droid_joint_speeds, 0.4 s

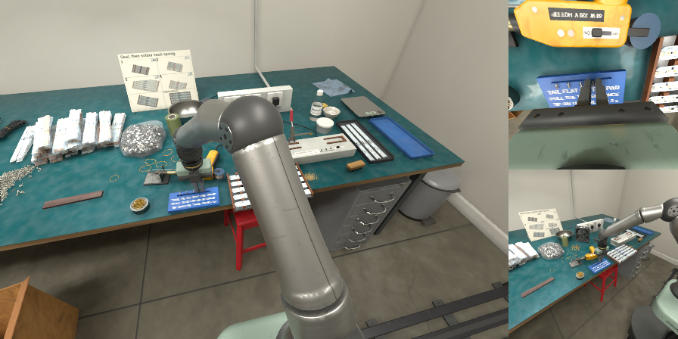R joints -16 39 10 90 -8 52 29, 568 223 33, 0 0 -100, -1 -100 0, 8. Torso joints 375. Base. Camera 13 133 641, 70 -14 -70, -20 -98 0

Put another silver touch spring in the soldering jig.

[0.00, 0.00, 0.00, 0.00, 0.00, 0.00, 0.02, 0.91, 0.000, 0.000, 0.000, 0.000]
